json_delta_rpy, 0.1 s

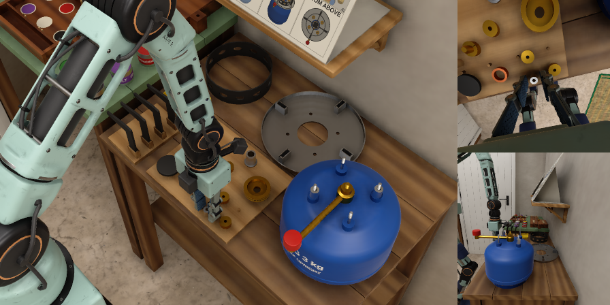R 406 21 36, 0 0 -100, 4 -100 0, 29. Camera -5 -518 1214, 38 43 -82, 73 -68 -2

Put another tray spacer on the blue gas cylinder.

{"arm": {"position": {"x": -0.7, "y": -0.4, "z": 0.5}, "grip": 0.00}}
